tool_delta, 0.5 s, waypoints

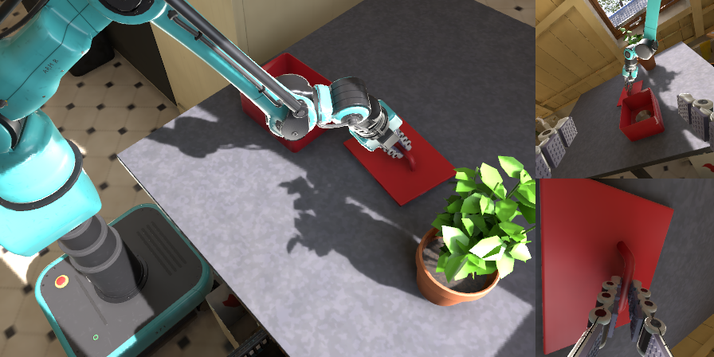R 245 733 579, 54 81 23, 71 -59 40, 10. L -306 429 915, 77 21 -60, -63 33 -70, 116. Camera 783, -5 82 57, 100 6 0

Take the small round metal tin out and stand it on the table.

R501499500500500500514 L500500500500500500500
